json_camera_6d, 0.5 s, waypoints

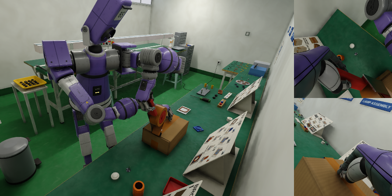R 140 131 1088, 43 79 43, 90 -40 -16, 0, tips 14 49 122, 22 52 126, 4 52 125, -12 51 122. L 11 38 755, 36 69 63, 60 -69 40, 16, tips 17 -25 124, 23 -56 125, 4 -55 123, -12 -48 119. Base. Camera 1522, 8 -88 -46
{"right": {"position": [0.140, 0.131, 1.088], "rotation": [-0.043, -0.459, 0.887, 0.901, -0.402, -0.164], "gripper": 0.000, "thumb": [0.014, 0.049, 0.122], "index": [0.022, 0.052, 0.126], "middle": [0.004, 0.052, 0.125], "ring": [-0.012, 0.051, 0.122]}, "left": {"position": [0.011, 0.038, 0.755], "rotation": [-0.713, -0.238, 0.660, 0.603, -0.688, 0.404], "gripper": 0.016, "thumb": [0.017, -0.025, 0.124], "index": [0.023, -0.056, 0.125], "middle": [0.004, -0.055, 0.123], "ring": [-0.012, -0.048, 0.119]}, "base": [0.000, 0.000, 0.000]}

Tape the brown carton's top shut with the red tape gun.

{"right": {"position": [0.140, 0.135, 1.088], "rotation": [-0.037, -0.461, 0.887, 0.904, -0.394, -0.167], "gripper": 0.000, "thumb": [0.016, 0.052, 0.121], "index": [0.021, 0.044, 0.123], "middle": [0.004, 0.049, 0.124], "ring": [-0.012, 0.051, 0.122]}, "left": {"position": [-0.008, 0.053, 0.737], "rotation": [-0.682, -0.280, 0.676, 0.515, -0.840, 0.172], "gripper": 0.001, "thumb": [0.017, -0.059, 0.112], "index": [0.021, -0.043, 0.119], "middle": [0.004, -0.045, 0.119], "ring": [-0.012, -0.049, 0.119]}, "base": [0.000, 0.000, 0.000]}
